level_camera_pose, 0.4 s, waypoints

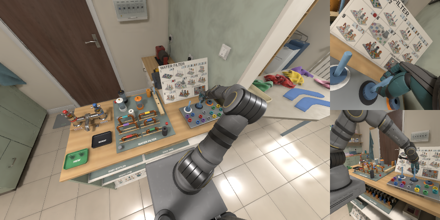R 272 605 582, -4 100 2, -7 -2 100, 13, tips 13 26 105, 18 54 105, 4 49 105. Base. Head -19 51. Camera 1543, 0 78 63, 100 0 0
R568651395496600502493498600013t500500500i500500500m500500500 B500500500 E500500

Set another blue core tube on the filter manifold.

R568651395496600502493498600007t500508500m500502500
